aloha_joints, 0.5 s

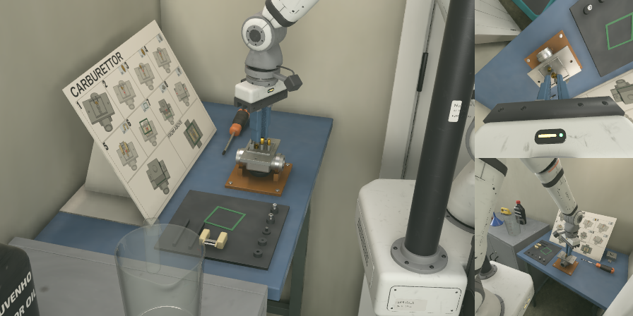R joints -63 23 116 0 40 15, 272 410 96, 0 0 -100, -74 68 0, 12. Torso joints 520. Base. Camera -892 428 699, 87 2 -49, 3 -100 2
[-1.095, 0.405, 2.033, -0.003, 0.700, 0.269, 0.11, 0.520, 0.000, 0.000, 0.000]

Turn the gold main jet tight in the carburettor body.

[-1.110, 0.402, 2.039, 0.003, 0.697, -0.846, 0.11, 0.520, 0.000, 0.000, 0.000]
